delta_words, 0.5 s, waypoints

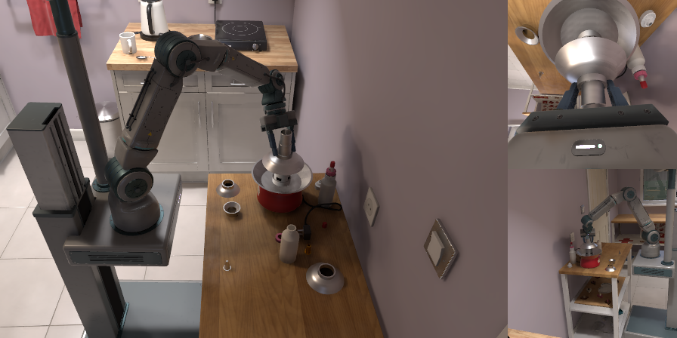R 126 761 1045, 23 81 -53, 92 0 40, 54. Base. Camera 975, 2 63 78, 100 -4 0

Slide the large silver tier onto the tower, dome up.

R down 31 close 10 B500500500
